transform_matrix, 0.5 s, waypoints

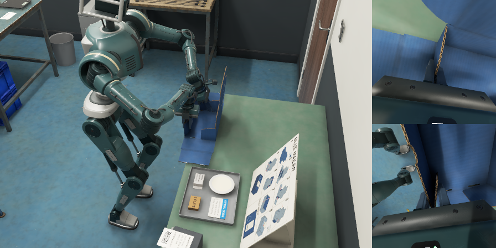R 393 -74 847, -1 0 -100, 100 1 -1, 20. L 478 117 823, 46 0 -89, 3 -100 1, 3. Base. Camera 710 -1486 2080, -17 74 -65, 98 22 -1
right matrix: -0.010 1.000 -0.007 0.393 1.000 0.010 -0.002 -0.074 -0.002 -0.007 -1.000 0.847; gripper: 0.020
left matrix: 0.890 0.030 0.456 0.478 0.032 -0.999 0.004 0.117 0.456 0.011 -0.890 0.823; gripper: 0.003
base: 0.000 0.000 0.000

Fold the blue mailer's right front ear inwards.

right matrix: -0.009 1.000 -0.009 0.386 1.000 0.009 -0.002 -0.072 -0.002 -0.009 -1.000 0.847; gripper: 0.008
left matrix: 0.884 0.023 0.468 0.476 0.024 -1.000 0.004 0.117 0.468 0.008 -0.884 0.813; gripper: 0.000
